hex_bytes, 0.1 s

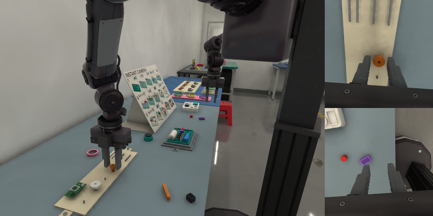R 266 281 1031, 0 100 0, 96 0 -29, 30. L -144 359 540, 0 100 0, 95 0 -30, 29. Base. Camera 391, 1 31 95, 100 -3 0

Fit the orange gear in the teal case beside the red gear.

800800800800800800B9A800800800800800800FFF800800800
